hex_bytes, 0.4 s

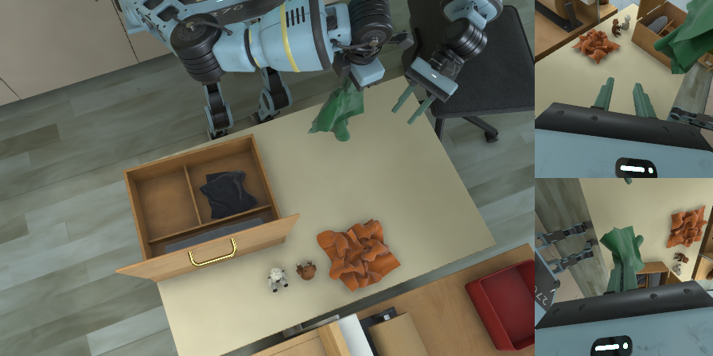R 179 871 520, 0 100 0, 42 0 -91, 2. L 335 1013 528, -55 57 -61, -74 0 67, 35. Base. Camera 2017, 1 94 34, 100 -1 0

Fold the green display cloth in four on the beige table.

800800800800800800F5A800800800800800800AF7800800800
